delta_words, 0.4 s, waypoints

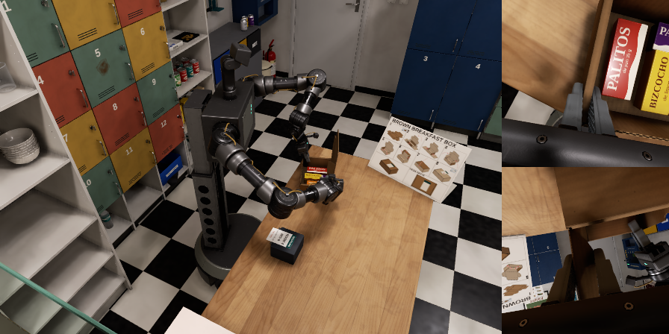R 361 1191 1323, 17 42 89, -98 0 19, 23. L 279 1246 1550, 34 94 -6, -18 1 -98, 9. Base. Camera 1305, -2 64 77, 100 3 0

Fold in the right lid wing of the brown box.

R right 5 away 6 tipaway 0 close 17 L down 4 tipaway 0 close 8 B500500500
